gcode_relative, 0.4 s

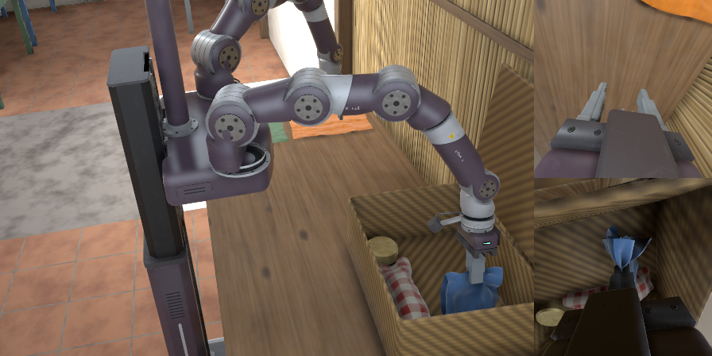R 533 -383 127, -1 -21 -98, -7 -98 21, 3. L 425 398 161, -1 0 -100, 100 0 -1, 56. Base. Camera -17 -1209 1011, 11 83 -54, 98 -18 -8

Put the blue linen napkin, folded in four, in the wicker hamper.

T1 G91 G1 X1.7 Y20.5 Z-16.1 A-4.0 B0.4 C-0.1 S4.0
